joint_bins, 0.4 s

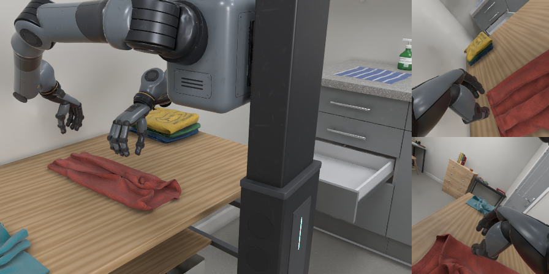R joints 74 55 -113 117 -37 5 108, 323 47 923, -14 23 -96, 12 97 21, 30, tips 17 24 124, 26 70 124, 6 70 125, -15 71 121. L joints 88 28 -127 55 -1 36 82, 643 -2 912, 9 4 -100, -6 100 3, 30, tips 17 -23 123, 26 -70 124, 6 -70 125, -15 -71 121. Torso joints 735. Base. Camera -498 900 1394, 52 -78 -34, -83 -56 2

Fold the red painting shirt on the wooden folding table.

134 131 117 136 127 113 134 99 128 125 128 128 131 128 128 131 128 128 130 128 130 140 130 149 124 116 130 96 128 130 128 128 126 128 128 125 128 128 126 128 128 128 128 128
